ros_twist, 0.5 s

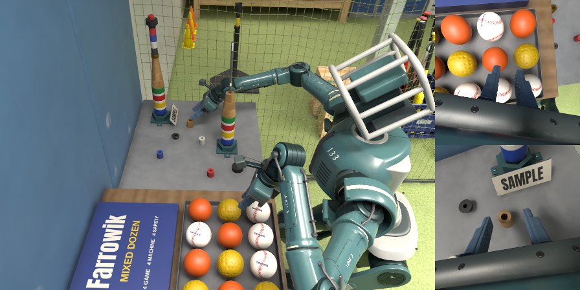R 657 -394 70, 70 9 -71, 13 -99 0, 51. L 345 249 294, 42 -6 -91, -13 -99 0, 24. Base. Camera 305 870 1030, 14 -74 -66, -98 -21 2

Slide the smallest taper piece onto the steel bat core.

right_twist: {linear: {x: 0.031, y: 0.018, z: -0.054}, angular: {x: 0.00, y: 0.00, z: 0.00}}
right_gripper: {position: 0.051}
left_twist: {linear: {x: 0.000, y: 0.000, z: 0.000}, angular: {x: 0.00, y: 0.00, z: 0.00}}
left_gripper: {position: 0.024}
cmd_vel: {linear: {x: 0.000, y: 0.000}, angular: {z: 0.000}}
